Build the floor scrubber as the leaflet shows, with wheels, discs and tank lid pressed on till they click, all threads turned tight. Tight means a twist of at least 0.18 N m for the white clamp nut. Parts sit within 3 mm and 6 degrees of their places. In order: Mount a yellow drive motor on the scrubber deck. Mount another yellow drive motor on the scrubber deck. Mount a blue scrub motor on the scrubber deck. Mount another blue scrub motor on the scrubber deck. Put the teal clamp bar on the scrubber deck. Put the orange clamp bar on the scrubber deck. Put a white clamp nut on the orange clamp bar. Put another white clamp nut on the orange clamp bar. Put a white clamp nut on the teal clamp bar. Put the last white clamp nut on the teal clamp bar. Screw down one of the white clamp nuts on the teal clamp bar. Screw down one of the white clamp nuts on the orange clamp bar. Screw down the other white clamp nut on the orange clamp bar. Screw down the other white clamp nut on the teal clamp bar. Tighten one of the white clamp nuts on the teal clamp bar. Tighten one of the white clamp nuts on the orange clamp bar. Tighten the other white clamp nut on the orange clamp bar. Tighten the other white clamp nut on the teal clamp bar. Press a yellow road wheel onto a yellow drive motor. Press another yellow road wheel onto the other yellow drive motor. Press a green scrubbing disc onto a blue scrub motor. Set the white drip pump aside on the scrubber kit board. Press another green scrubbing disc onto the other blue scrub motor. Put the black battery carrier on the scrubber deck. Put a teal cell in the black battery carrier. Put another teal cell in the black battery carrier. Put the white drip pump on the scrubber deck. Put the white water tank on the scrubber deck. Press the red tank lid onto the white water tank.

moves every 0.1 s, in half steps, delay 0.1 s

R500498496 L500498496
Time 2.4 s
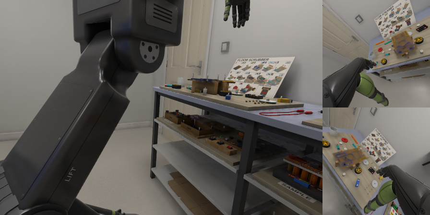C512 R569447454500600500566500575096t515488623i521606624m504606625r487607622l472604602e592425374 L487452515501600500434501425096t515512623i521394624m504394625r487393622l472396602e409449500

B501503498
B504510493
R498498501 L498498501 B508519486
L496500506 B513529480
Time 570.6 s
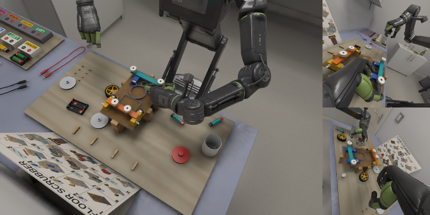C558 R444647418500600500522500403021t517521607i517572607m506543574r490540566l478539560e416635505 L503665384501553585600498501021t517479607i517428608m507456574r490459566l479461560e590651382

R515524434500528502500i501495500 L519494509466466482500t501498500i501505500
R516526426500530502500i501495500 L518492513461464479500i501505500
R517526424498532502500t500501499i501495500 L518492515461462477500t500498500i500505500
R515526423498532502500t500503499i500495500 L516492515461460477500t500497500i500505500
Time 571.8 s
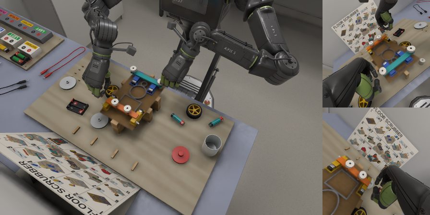C558 R453665371500600500457500410000t518535606i519553608m506543574r490540566l478539560e436641461 L512666388493599513562494578000t517465607i519447608m507456574r490459566l479461560e601635378

R504526474500512500500t500504500 L505532509485486491500t500497500
R502516490t500504500 L503522507491492494500t500496500
Rt500504500 L501508504t500495500
Rt500502500 Lt500499499i500501499
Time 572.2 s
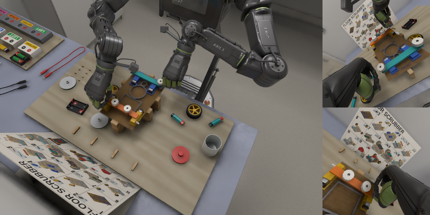C558 R454671363500600501449501414000t518539607i519552608m506543574r490540566l478539560e442642455 L513671389499600500551501586000t517461607i519449608m507456574r490459566l479461560e594637378

Rt500502498i500497498m500500499r500500499l500500499 L500498502t501498498i501503498m500500499r500500498l500500499
Ri501496498m500500497r500500497l501500498 Lm500500497r500500497l500500497
Rl501500497 Lr500500497
Rm500500497r500500497 L500498502t500498499m500500497r500500497l501500497
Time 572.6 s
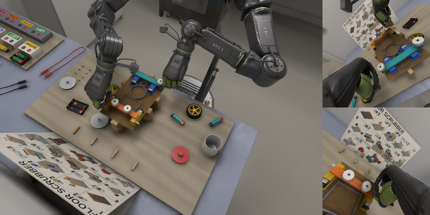C558 R454671363500600501449500414000t517540606i519551608m506543573r490540565l479539559e442642455 L513671389500600499551501586000t518460606i520449608m507456573r490459564l478461558e594637378

Ri500498499m500500497l500501498 L498498502m500500497l501499498
Rr500501498 Lr500499498
Rl500501499
hold
hold
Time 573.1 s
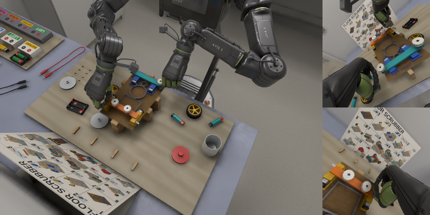C558 R454671363500600500449500414000t517539606i519551608m507543569r491541561l479540555e442642456 L513671389500600499551501586000t517460606i520449608m507456569r490459561l479460555e593637378

R515498492498500500500r499500499 L491498517
R530498489498498500500 L480496521e470498497
R542498527 L462496484e472492495
R541500570e474520532 L451496443t500499499e480490497
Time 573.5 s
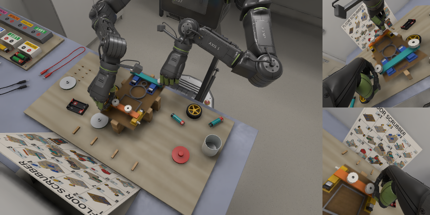C558 R458671362500600500449500414000t516540606i519551608m507543569r490541561l479540555e444642454 L510671390500600499551500586000t517460606i520449608m507456569r490459561l479460555e590637377

R527500559t503504498i502495497 L467496452i500501499e496492497
R503500521t502507496i502490493m500501498r500501498l500500498 L500496488t502496498i500502498
R476498474m500500497 L530496527t503492496i501505496m500500499r500500499l500500499
R467498442t501508496i500491494m500500497r500501497l500501498 L543498558t502490495i502508495m500500497r500499498l500500498
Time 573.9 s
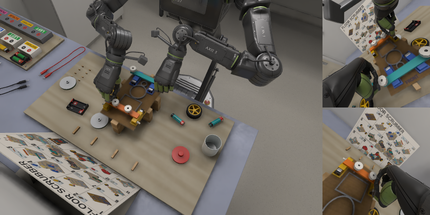C558 R460671370500600499449500414000t517541605i521551607m507544567r490541560l478540554e440645459 L506671383500600500551500586000t517461606i519450607m507456569r490459561l479460555e590635377

R482496448m500500497l500501498 L528498551r500500497
R508498477r500501498 L498498524m500500497r500499497l500499498
R529498531m500501498r500501498l500501498 L465498476m500499498l500499498
R539500571t502503498i500496497m500500497r500501498l500501498 L451498439m500499498r499499498
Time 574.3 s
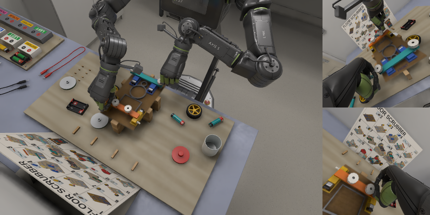C558 R458671362500600500449500414000t516542605i520551607m507544564r490542557l478541552e444642454 L510671391500600499551501586000t517460606i519450607m507456565r490458558l478459553e590637377

R526502561t502499500i500498499m500501499 L468496450m500499498
R503500521t502503498i501495497m500500502r500500501l501499501 L500496488l500500499
R476498474t502507497i502491495l501499502 L530496529r500499499e518496499
R465496443500500500500t502509496i502491494m500500501r500500501l501499501 L541498556e514500500
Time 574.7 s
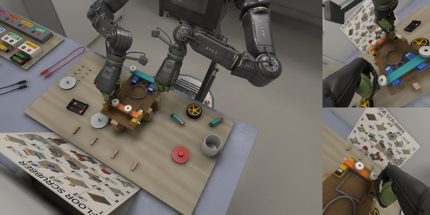C558 R460671370500600499450500414000t517541605i519551608m507545564r490543556l478542551e440645459 L506671384500600500551500586000t516460606i519450607m507455563r490457556l478458551e590636377

R480496450 L526500549
R506498477m500501499r500501499l500500499 L498500524
R530498529e492506511 L467498476
R541500572t502505497i501494496m500501498r500501498l500501499 L451496439t502492496i501506496m500499499r500500499l500499499
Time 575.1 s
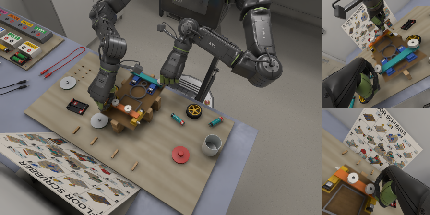C558 R458671362500600500449500414000t516542605i519551608m507545563r490543556l478541551e444642454 L510672390500600499551501586000t516460606i519451607m507455563r490457556l478459551e590637377

R526500561t503500499i501497498m500501497r500501498l500501499 L467496452t501498499i500501499m500499498r500499498
R503498521t502502498i501495497m500499501r500499501l501500501 L502496488t502497499m500501501r500501501l501500501
R476496474t503506496i502492495 L532496528t502494497i499503497m500501503r500501503l501501503
R463496443t503508496i502492495m500499502 L541498556t503490495i501508495r500501502l501501502
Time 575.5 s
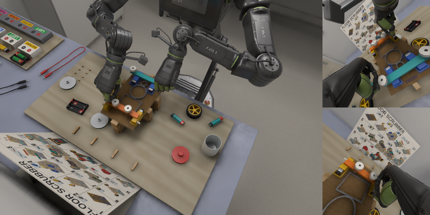C558 R460671370500600499449499414000t516541605i519550607m507545562r490543556l478542551e440645459 L507671384500600500551501586000t516460606i519450607m507455562r490457556l478458551e590636377

R480498448r499500500 L524500551m500500501
R506500477m500500499l500500499 L498500526m500500499r500499499l500500499
R529500531r500501499 L467498476e480492497
R540500574t502503499i501496498m500501498r500501498l500501498 L449498441t502494496i501505496m500499498r500499498l500499498e483486495
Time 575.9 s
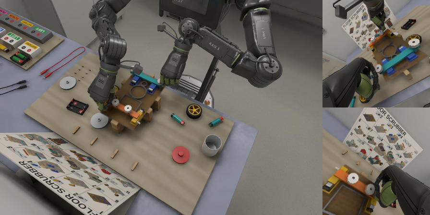C558 R458671362500600500449500414000t515541605i519550607m507545563r490543557l478541551e444642454 L511671390500600499550501586000t516459606i520450607m507455564r490457557l478459552e590637378

R528500561t503500500i501498499m500501499l500501500 L465498452t501499499i499500499m500499498r500499498
R503498521t502503498i501495497m500500502r500499501l501499502 L500496488t502498499i499501499m500500502r500501501l501500501
R476498474t502507496i501492495r500499502 L532496528t503493496i499505497m500501503r500501503l501501503
R465496443t502509495i501491494r500500501l500500501 L543498556t503491495i501508495m500501502r500501502l500501502
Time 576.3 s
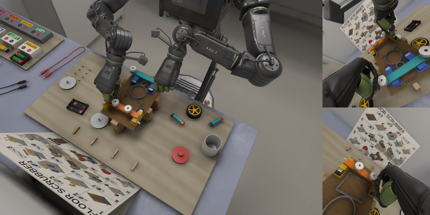C558 R460671370501600499449499414000t516541605i520551608m507545563r490543556l478541551e440646459 L506671384500600500551501586000t516460606i520449607m507455563r490457556l478458551e590636377

R482496448m500500499l500501499 L524498549t502490495i500508495m500500499r499500499l500500499
R506498477t502508496i499492495r500501499 L496500526i500508495
R527498531i500492495e492506511 L467500478
R539500571t503503499i500497498m500501498r500501498l500501498e474520534 L449498443t502493496i500506496m500499498r500499498l500499499
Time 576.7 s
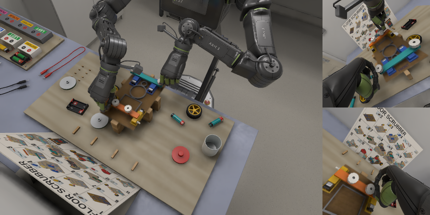C558 R458671362500600500449500414000t515542605i521550607m507545563r490543557l478542551e444642454 L511672390500600499550501586000t516459606i520450607m507455563r490457556l478459551e590637377

R527502559t503500500i500497499m500500499r500500499l500500499 L465496452t502499499i500501499m500499498l500499499
R505500521t502503498i501495497m500499502r500499501l501499502 L500496488t502498498m500500501r500500501l501500501
R480496474t502507495i501491494 L532496528t503494496i501505496m500501503r500501503l501501502
R467496444t502509495i501491494m500500501l500500501 L543498556t503491495i501507495m500501502r500501502e514504502
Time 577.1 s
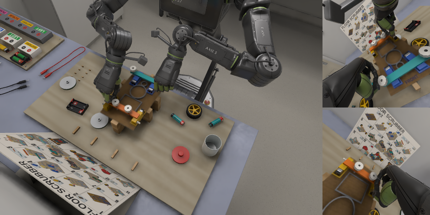C558 R460671370501600499449499414000t516541606i520551608m507544563r490543556l478541551e440645459 L506671384500600500551501586000t516459606i520450607m507455563r490457556l478458551e590636377

R482498450r500500499 L524500549i500508495r500500499e500502500
R506498479 L495500528m500500499l500500499
R527500531m500500499 L465498478
R539500571t503503498i501496497m500501497r500501498l500501498 L451498441t503493496i501506496m500499498r500499498l500499498
